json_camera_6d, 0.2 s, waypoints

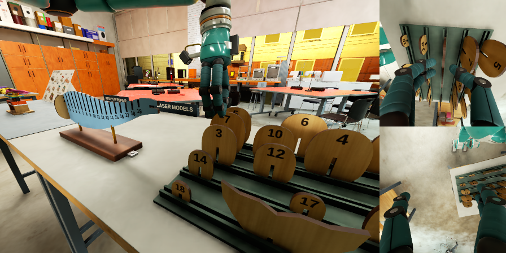R 368 -195 -254, 0 94 34, -75 -22 62, 126, tips 0 -75 146, 12 74 147, -12 74 147. L 65 -39 308, 10 97 24, 50 -26 83, 25, tips 0 22 146, 12 -21 147, -12 -21 147. Base. Head 41 20. Camera 1063, 0 -94 -34
{"right": {"position": [0.368, -0.195, -0.254], "rotation": [-0.659, 0.262, -0.705, -0.752, -0.224, 0.620], "gripper": 0.126, "thumb": [0.000, -0.075, 0.146], "index": [0.012, 0.074, 0.147], "middle": [-0.012, 0.074, 0.147]}, "left": {"position": [0.065, -0.039, 0.308], "rotation": [-0.860, -0.035, 0.509, 0.500, -0.256, 0.827], "gripper": 0.025, "thumb": [0.000, 0.022, 0.146], "index": [0.012, -0.021, 0.147], "middle": [-0.012, -0.021, 0.147]}, "base": [0.000, 0.000, 0.000], "head": [0.719, 0.349]}

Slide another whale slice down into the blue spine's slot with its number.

{"right": {"position": [0.368, -0.195, -0.254], "rotation": [-0.659, 0.258, -0.707, -0.752, -0.226, 0.619], "gripper": 0.126, "thumb": [0.000, -0.075, 0.146], "index": [0.012, 0.074, 0.147], "middle": [-0.012, 0.074, 0.147]}, "left": {"position": [0.065, -0.037, 0.309], "rotation": [-0.860, -0.033, 0.509, 0.499, -0.258, 0.828], "gripper": 0.026, "thumb": [0.000, 0.022, 0.146], "index": [0.012, -0.021, 0.147], "middle": [-0.012, -0.022, 0.147]}, "base": [0.000, 0.000, 0.000], "head": [0.705, 0.348]}
